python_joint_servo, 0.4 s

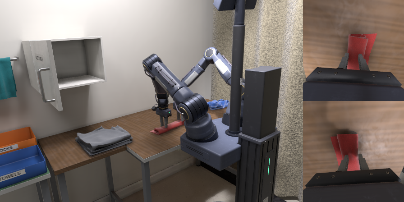R joints -5 55 10 94 -42 44 -49, 493 -93 49, 0 0 -100, -100 -7 0, 31. L joints -7 56 11 95 -44 44 -36, 481 69 49, 0 0 -100, 100 7 0, 30. Torso joints 537. Base. Camera -707 957 665, 80 -53 -28, -57 -82 -6
right.servo_j([-0.081, 0.961, 0.175, 1.633, -0.731, 0.769, -0.864])
right.gripper.move(0.031)
left.servo_j([-0.128, 0.973, 0.189, 1.658, -0.761, 0.763, -0.635])
left.gripper.move(0.030)
torso.move(0.537)
base.move(0.000, 0.000, 0.000)

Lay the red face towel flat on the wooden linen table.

right.servo_j([-0.046, 0.965, 0.192, 1.581, -0.710, 0.819, -0.926])
left.servo_j([-0.085, 0.972, 0.210, 1.613, -0.735, 0.812, -0.703])
